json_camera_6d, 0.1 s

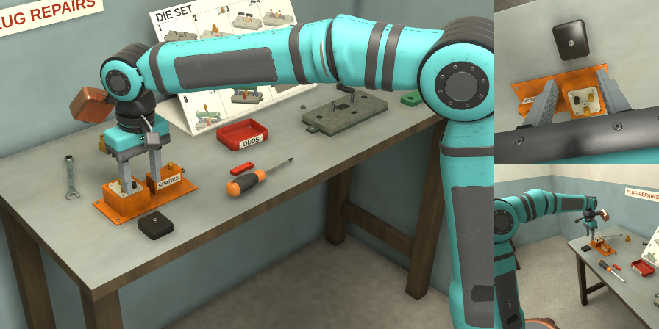R -199 31 1265, -1 84 54, -76 34 -55, 52. Base. Camera 801, 0 -84 -54
{"arm": {"position": [-0.199, 0.031, 1.265], "rotation": [0.649, 0.412, -0.640, -0.761, 0.344, -0.550], "gripper": 0.052}, "base": [0.000, 0.000, 0.000]}

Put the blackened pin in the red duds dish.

{"arm": {"position": [-0.228, 0.013, 1.293], "rotation": [0.649, 0.413, -0.639, -0.761, 0.344, -0.550], "gripper": 0.049}, "base": [0.000, 0.000, 0.000]}
